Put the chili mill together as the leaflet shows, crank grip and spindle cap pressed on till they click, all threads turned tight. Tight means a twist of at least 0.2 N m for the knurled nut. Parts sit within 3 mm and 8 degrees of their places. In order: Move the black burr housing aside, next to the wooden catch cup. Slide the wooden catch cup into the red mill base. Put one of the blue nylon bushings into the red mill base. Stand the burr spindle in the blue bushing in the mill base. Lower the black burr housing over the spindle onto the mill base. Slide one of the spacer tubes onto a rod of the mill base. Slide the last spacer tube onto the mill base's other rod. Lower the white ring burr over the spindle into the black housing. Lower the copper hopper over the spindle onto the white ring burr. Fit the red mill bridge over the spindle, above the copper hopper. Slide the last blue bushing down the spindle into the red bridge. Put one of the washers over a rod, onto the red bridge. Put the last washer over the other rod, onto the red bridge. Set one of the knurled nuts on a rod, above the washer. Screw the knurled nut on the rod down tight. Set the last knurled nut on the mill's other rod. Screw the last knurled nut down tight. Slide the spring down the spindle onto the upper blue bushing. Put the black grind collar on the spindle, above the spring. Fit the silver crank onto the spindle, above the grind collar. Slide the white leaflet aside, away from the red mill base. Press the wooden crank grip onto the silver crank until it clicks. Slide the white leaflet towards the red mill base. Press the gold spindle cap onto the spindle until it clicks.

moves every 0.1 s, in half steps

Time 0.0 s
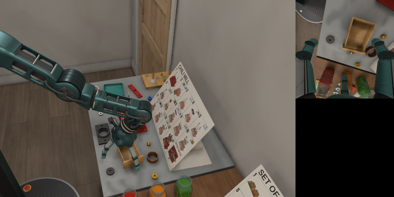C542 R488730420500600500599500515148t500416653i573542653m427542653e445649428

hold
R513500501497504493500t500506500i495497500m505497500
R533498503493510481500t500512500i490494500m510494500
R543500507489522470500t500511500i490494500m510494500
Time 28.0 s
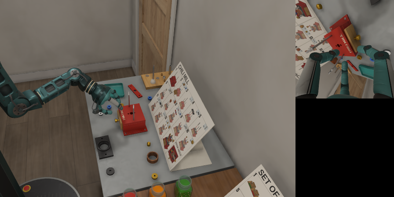C542 R475727488557580519434530569046t500475652i539522653m478512653e383684442

Ri489494500 B504500545
R499500503i489494500 B506500553
Ri489494500 B507500560
R501500502t500506498i494496497m508495497 B507500567
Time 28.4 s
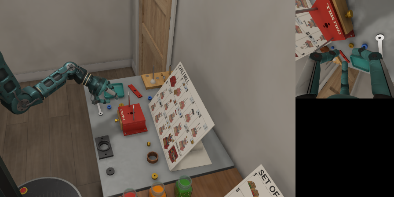C542 R466727506554580528425530558036t500475652i526515653m478512653e383684447

Rt500500501i498499500m500500499 B508501573
R498500501500498500500t500499500i498499500m499501500 B509501577
Rt500497501 B509501579
Rm498501501 B509501580
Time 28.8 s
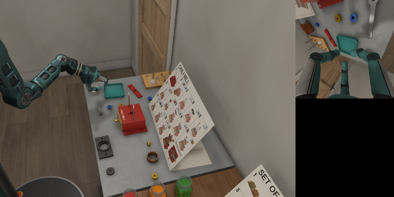C542 R450727530545580539413530539032t500476652i522513652m480512652e382684454

B509501581
B508501579
B508501577
B508501573
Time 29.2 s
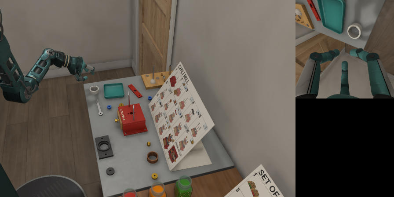C542 R427727551535580549406530517033t500475653i521512652m479512652e380684461

B508501568
B507501561
B506500554
B505500546
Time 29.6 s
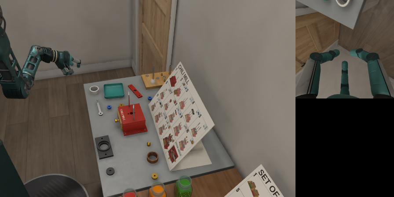C542 R406727563525580555405530499033t500475653i521512652m479512652e376684466

B504500537
R502498499 B503500527
B501500517
R504500499500502500500 B501500506
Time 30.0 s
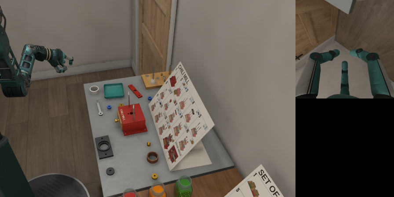C542 R396727568520580557405530491033t500475653i521512652m479512652e375684467

B506500493
B516500477
B528499461
R507504506 B538498447
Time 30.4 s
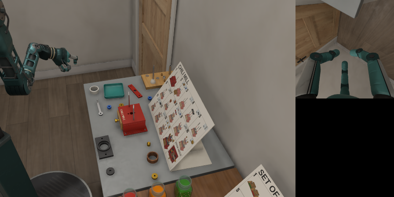C542 R406726570524579556405531497033t500475653i521512652m479512652e379684473

B545498437
B550497431
B552497427
B551497429
